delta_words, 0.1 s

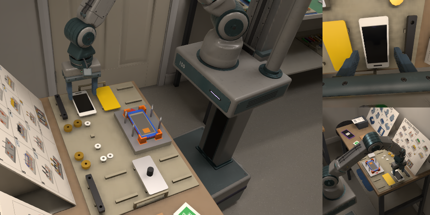R -168 692 810, 0 100 -1, -89 0 -45, 68. Base. Camera 746, 9 66 75, 99 -14 0

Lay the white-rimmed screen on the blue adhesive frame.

R right 1 down 4 near 1 tipaway 0
